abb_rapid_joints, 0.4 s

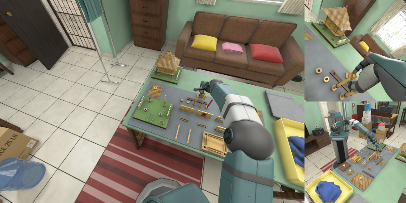R joints -57 57 63 21 0, 455 645 159, 3 5 -100, 54 84 5, 15, tips 15 26 124, 15 68 126, 7 43 74. Torso joints 655. Base. Head 72 54. Camera -37 242 803, 18 55 -81, 95 -32 0
MoveAbsJ [-57.3,56.5,62.6,20.7,0.1], vmax, fine, tool0;
g_MoveTo 14.8;
Set_thumb [15.2,25.9,124.2];
Set_index [15.4,68.2,125.5];
Set_middle [6.6,43.3,73.6];
Set_torso [654.9];
Set_base [0.0,0.0,0.0];
Set_head [71.5,54.4];

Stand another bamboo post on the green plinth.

MoveAbsJ [-57.3,56.7,62.8,20.3,0.1], vmax, fine, tool0;
g_MoveTo 15.2;
Set_thumb [14.7,25.3,124.2];
Set_index [15.0,67.9,125.4];
Set_middle [6.6,43.4,73.4];
Set_base [-0.3,0.0,0.0];
